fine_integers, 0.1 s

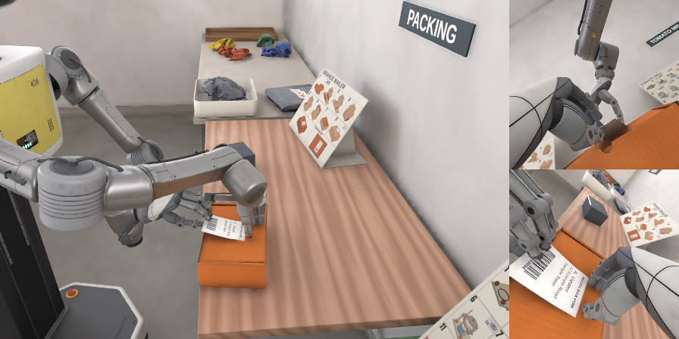R 704 -56 96, 5 1 -100, 1 100 1, 32, tips 15 27 134, 25 75 136, 7 75 135, -11 75 131. L 584 -66 115, 90 5 -44, -44 -3 -90, 15, tips 16 -35 134, 25 -66 136, 6 -66 136, -12 -66 132. Base. Camera 807 -876 756, -10 86 -51, 99 12 1
70441,-5616,9574,229,30902,106,3178,1469,2702,13419,2467,7483,13552,671,7515,13511,-1136,7537,13141,58388,-6599,11505,-15714,14783,-9261,1536,1596,-3479,13414,2504,-6648,13573,643,-6621,13575,-1157,-6625,13153,0,0,0

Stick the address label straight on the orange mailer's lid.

70497,-5865,8968,247,30927,83,3626,1371,2399,13485,2435,7772,13622,670,7562,13527,-1139,7505,13146,58474,-6643,11429,-15720,14793,-9254,1276,1604,-3526,13419,2504,-6148,13473,643,-6221,13475,-1157,-6225,13153,5,-14,-3
